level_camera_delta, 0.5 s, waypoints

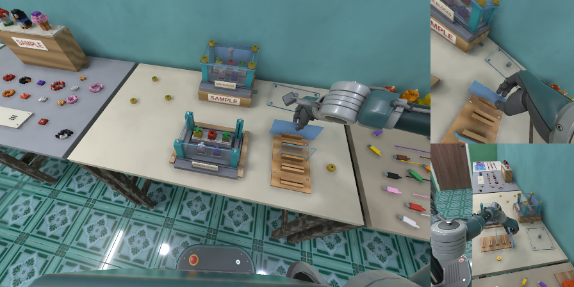R 271 462 378, 0 100 1, 23 0 97, 13, tips 15 32 125, 24 61 126, 6 61 125, -10 41 66, -21 39 60. Base. Head 2 57. Camera 541, 0 84 55, 100 0 0

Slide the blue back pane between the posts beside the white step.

R500500500500500500487t500507500i500494500m500495500r500500500l500500500 B500500500 E499500
